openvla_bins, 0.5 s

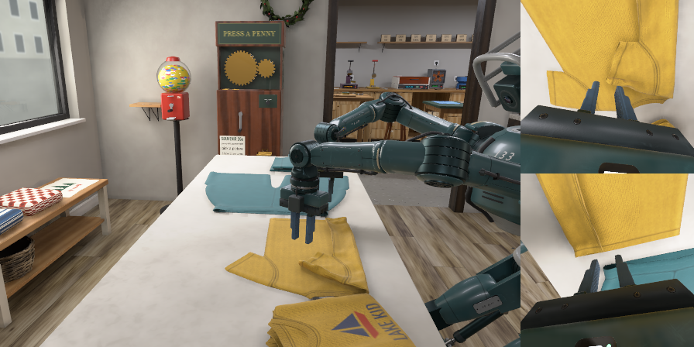R 201 77 1242, -1 96 27, -100 -3 9, 29. L 104 155 964, -1 96 27, 79 17 -58, 29. Base. Camera 1296, 0 -96 -27

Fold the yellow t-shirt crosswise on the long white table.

127 128 128 128 128 129 67 128 128 128 128 128 128 67 210 135 128
